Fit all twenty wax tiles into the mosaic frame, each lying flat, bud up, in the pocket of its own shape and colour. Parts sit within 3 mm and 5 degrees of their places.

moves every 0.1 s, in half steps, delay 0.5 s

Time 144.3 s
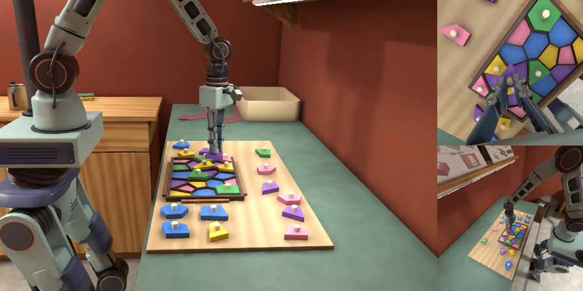C519 R497593514500600500434500425014e441457501

hold
R500500500
hold
hold
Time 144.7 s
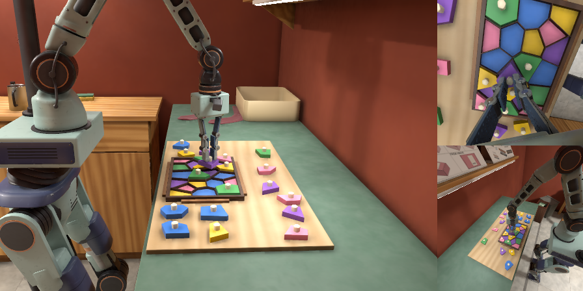C519 R494597511500600500412500452014e442458503

hold
R500510500
R502522501500502500500
R502524501
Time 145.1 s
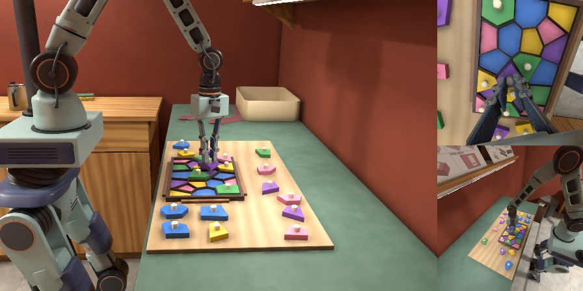C519 R494598511500600500412500453014e442458503

R500520500
R500514500
R500510500500500500510
R500504500500500500509
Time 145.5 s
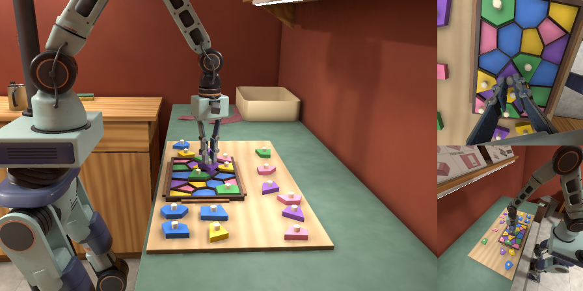C519 R494601511500600500411500454014e444459504

R500502500
hold
hold
hold
